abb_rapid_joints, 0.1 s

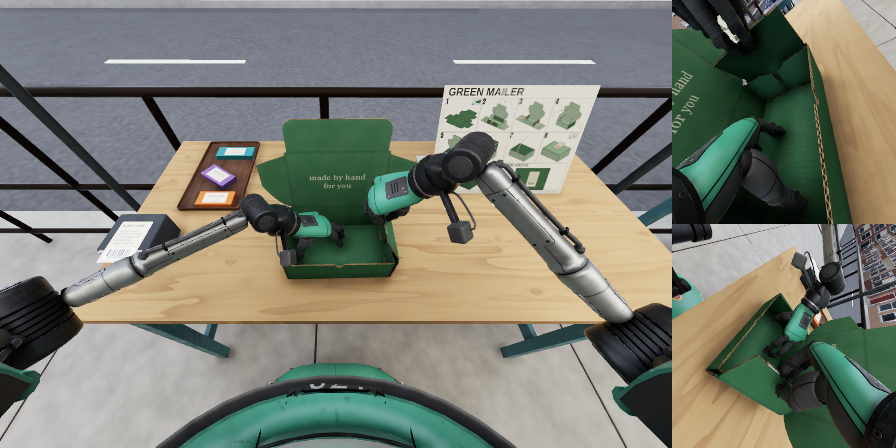R joints 30 39 -31 121 59 -82 -47, 431 -108 144, 31 -14 -94, 4 99 -14, 0, tips 14 40 123, 23 52 125, 5 54 125, -10 43 56, -22 42 51. L joints 41 41 -63 103 59 -49 -14, 430 41 15, 2 -2 -100, -43 90 -2, 96, tips 15 9 123, 24 -102 126, 6 -108 125, -10 -40 66, -22 -39 59. Torso joints 287. Base. Head 0 49. Camera 110 1 553, 60 0 -80, 0 -100 0
T_ROB_R: MoveAbsJ [30.2,38.9,-31.2,120.5,58.6,-82.2,-46.9], vmax, fine, tool0;
T_ROB_R: g_MoveTo 0.0;
T_ROB_R: Set_thumb [13.6,40.2,123.5];
T_ROB_R: Set_index [23.3,51.6,125.1];
T_ROB_R: Set_middle [4.9,54.3,125.5];
T_ROB_R: Set_ring [-10.1,42.5,56.0];
T_ROB_R: Set_little [-21.9,41.8,50.8];
T_ROB_L: MoveAbsJ [41.5,41.4,-63.4,103.3,59.1,-49.0,-14.1], vmax, fine, tool0;
T_ROB_L: g_MoveTo 96.0;
T_ROB_L: Set_thumb [15.0,9.5,123.2];
T_ROB_L: Set_index [23.8,-102.2,125.5];
T_ROB_L: Set_middle [5.8,-108.3,124.8];
T_ROB_L: Set_ring [-10.0,-40.3,66.2];
T_ROB_L: Set_little [-21.6,-38.8,59.3];
Set_torso [286.8];
Set_base [0.0,0.0,0.0];
Set_head [-0.1,48.6];

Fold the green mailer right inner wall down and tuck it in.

T_ROB_R: MoveAbsJ [30.5,38.6,-31.3,120.0,58.7,-82.2,-47.0], vmax, fine, tool0;
T_ROB_R: Set_thumb [17.0,57.9,116.7];
T_ROB_R: Set_index [20.8,41.9,120.7];
T_ROB_R: Set_middle [4.9,43.0,118.3];
T_ROB_R: Set_ring [-10.1,43.3,55.2];
T_ROB_R: Set_little [-21.2,40.9,51.5];
T_ROB_L: MoveAbsJ [41.0,41.0,-63.9,101.8,59.3,-48.4,-15.0], vmax, fine, tool0;
T_ROB_L: g_MoveTo 84.6;
T_ROB_L: Set_thumb [16.9,4.4,124.6];
T_ROB_L: Set_index [23.8,-102.1,125.6];
T_ROB_L: Set_middle [5.8,-106.3,125.8];
T_ROB_L: Set_ring [-10.1,-40.4,65.6];
T_ROB_L: Set_little [-21.3,-38.9,58.7];
Set_base [0.0,0.1,0.0];
